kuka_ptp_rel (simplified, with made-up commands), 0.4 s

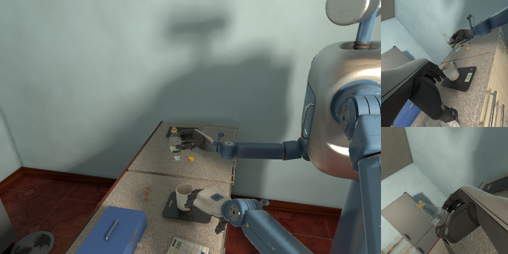R joints -7 15 -11 104 103 21 -13, 748 -254 172, 87 49 -7, 49 -85 21, 51, tips 21 31 176, 29 102 178, 5 103 177, -18 102 172, -39 103 155. L joints -3 66 -34 134 26 -28 25, 501 195 127, 26 -23 -94, -70 63 -35, 107, tips 21 -2 177, 30 -131 178, 6 -131 178, -18 -132 173, -39 -134 152. Torso joints 573. Camera 371 963 903, 21 -87 -45, -97 -23 -3

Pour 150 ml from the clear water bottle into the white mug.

R: PTP_REL {A1 -0.31, A2 3.33, A3 -4.96, A4 1.49, A5 -8.27, A6 -4.27, A7 -1.48}
R: GRIP(36.0)
L: GRIP(107.1)
